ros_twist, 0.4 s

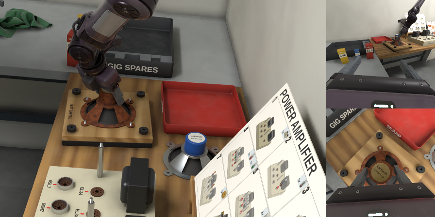R 434 -202 93, 48 3 -88, 6 -100 0, 73. L 408 350 162, 38 -91 -15, -93 -37 -8, 110. Base. Camera -425 -1094 840, 66 53 -53, 67 -73 10

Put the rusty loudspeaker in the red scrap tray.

right_twist: {linear: {x: 0.000, y: 0.000, z: 0.003}, angular: {x: 0.00, y: 0.01, z: 0.00}}
right_gripper: {position: 0.038}
left_twist: {linear: {x: 0.000, y: 0.000, z: 0.000}, angular: {x: 0.00, y: 0.00, z: 0.00}}
left_gripper: {position: 0.110}
cmd_vel: {linear: {x: 0.000, y: 0.000}, angular: {z: 0.000}}
